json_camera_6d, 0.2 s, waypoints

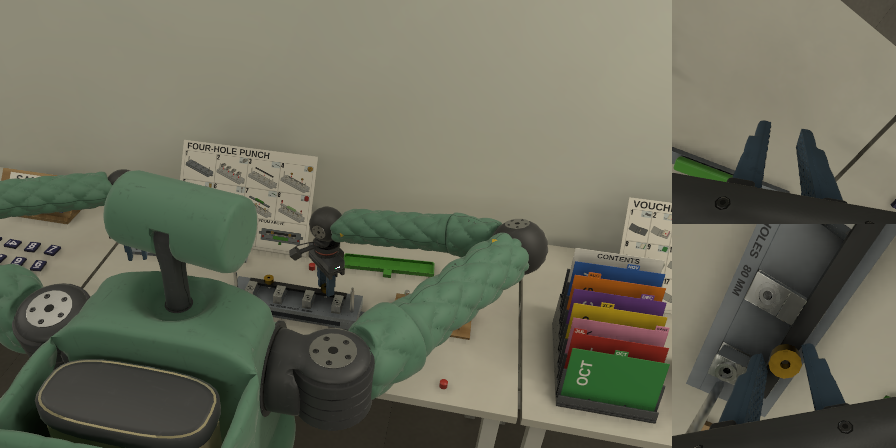R -26 168 1856, -2 81 59, -51 -51 69, 34. L -517 80 1798, -1 81 59, -99 7 -11, 26. Base. Camera 1296, 2 -81 -59
{"right": {"position": [-0.026, 0.168, 1.856], "rotation": [-0.859, 0.290, -0.422, -0.512, -0.510, 0.691], "gripper": 0.034}, "left": {"position": [-0.517, 0.080, 1.798], "rotation": [0.132, 0.582, -0.802, -0.991, 0.067, -0.114], "gripper": 0.026}, "base": [0.000, 0.000, 0.000]}

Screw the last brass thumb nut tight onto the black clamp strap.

{"right": {"position": [-0.027, 0.166, 1.855], "rotation": [-0.534, 0.489, -0.690, -0.845, -0.324, 0.425], "gripper": 0.034}, "left": {"position": [-0.518, 0.079, 1.798], "rotation": [0.132, 0.582, -0.802, -0.991, 0.068, -0.113], "gripper": 0.026}, "base": [0.000, 0.000, -0.001]}
